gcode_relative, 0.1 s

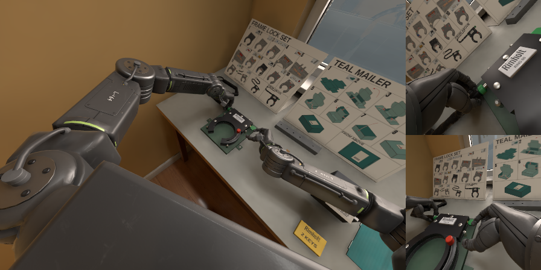R 509 -23 848, 34 68 -65, 89 -46 -2, 21, tips 13 16 105, 13 62 105, 6 36 62, -8 34 56, -18 33 50. L 650 132 804, 1 1 -100, -86 52 0, 11, tips 12 -27 104, 19 -52 105, 5 -50 105, -8 -36 47, -18 -35 43. Base. Camera 118 28 1368, 49 22 -84, 40 -91 0

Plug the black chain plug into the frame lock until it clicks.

T1 G91 G1 X0.0 Y0.0 Z0.0 A0.0 B0.0 C0.0 S21.1
T2 G91 G1 X-1.3 Y-1.6 Z-0.1 A0.0 B0.0 C0.0 S0.0
